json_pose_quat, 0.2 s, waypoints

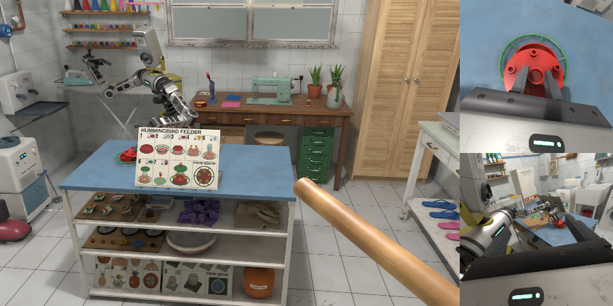R 367 -153 446, -22 97 -7, 97 23 6, 110. L 408 514 67, 55 -38 -74, -57 -82 0, 33. Base. Camera 952 2350 880, -50 -76 -42, -84 55 0
{"right": {"position": [0.367, -0.153, 0.446], "rotation": [0.520, -0.438, -0.586, -0.442], "gripper": 0.110}, "left": {"position": [0.408, 0.514, 0.067], "rotation": [0.105, 0.890, -0.279, 0.344], "gripper": 0.033}, "base": [0.000, 0.000, 0.000]}

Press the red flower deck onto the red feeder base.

{"left": {"position": [0.425, 0.500, 0.065], "rotation": [0.103, 0.890, -0.278, 0.346], "gripper": 0.023}}
